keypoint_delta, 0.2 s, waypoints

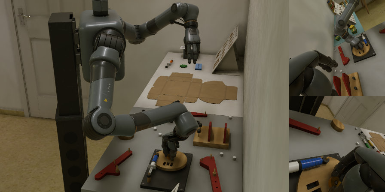R 95 855 1307, 0 100 0, -39 0 92, 17, tips 16 29 123, 25 64 125, 6 62 124, -13 41 61. L 207 544 1676, 0 100 1, -11 0 99, 96, tips 17 13 122, 29 -106 123, 6 -107 125, -13 -40 67. Base. Camera 907, -1 41 91, 100 1 0

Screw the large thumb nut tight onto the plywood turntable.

R500499500492500513509500488t506536483i498481493m500484492r500501497 L500500501t500500500r500500500 B500500500
